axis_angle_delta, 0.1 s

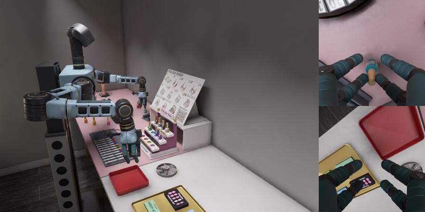R 265 -504 940, 12 -4 -99, 34 94 0, 28, tips 19 -22 131, 19 22 131, -19 22 131, -19 -22 131. L 487 449 822, 0 0 -100, 39 92 0, 26, tips 18 21 131, 19 -21 131, -19 -13 132, -19 13 132. Base. Camera 165 -1324 1458, 24 91 -33, 97 -26 -1

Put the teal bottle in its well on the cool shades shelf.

right position: 0.0 0.0 0.0; thumb: 0.0 0.0 0.0; index: 0.0 0.0 0.0; middle: 0.0 0.0 0.1; ring: 0.0 0.1 0.0
left position: -0.4 -1.3 2.4; rotation: 0.00 0.06 1.00 1.0; gripper: 2.5; thumb: 0.0 0.0 0.0; index: 0.0 0.0 0.0; middle: 0.0 0.7 -0.3; ring: 0.0 -0.7 -0.3
base: 0.0 0.0 0.0
